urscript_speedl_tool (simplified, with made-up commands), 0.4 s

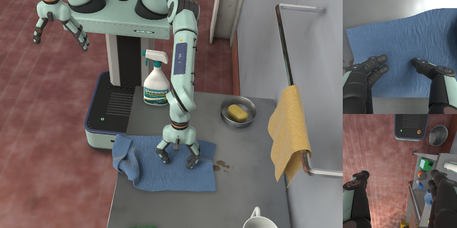R -366 885 1078, 0 100 0, 100 0 -9, 152, tips 0 -92 177, 15 90 178, -15 90 178. L 83 1126 724, 3 99 -16, -100 5 9, 59, tips 0 41 176, 15 -41 178, -15 -41 178. Camera 2033, 4 77 64, 100 -5 0

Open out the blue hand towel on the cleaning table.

right: speedl(in_tool([0.000, 0.000, 0.000, 0.00, 0.00, 0.00]), a=5)
right: rq_move(0)
right: set_thumb([0.000, 0.000, 0.000])
right: set_index([0.000, 0.000, 0.000])
right: set_middle([0.000, 0.000, 0.000])
left: speedl(in_tool([-0.037, 0.185, -0.015, -0.05, -0.19, 0.00]), a=5)
left: rq_move(154)
left: set_thumb([0.000, 0.002, 0.000])
left: set_index([0.000, 0.000, 0.000])
left: set_middle([0.000, 0.003, 0.001])
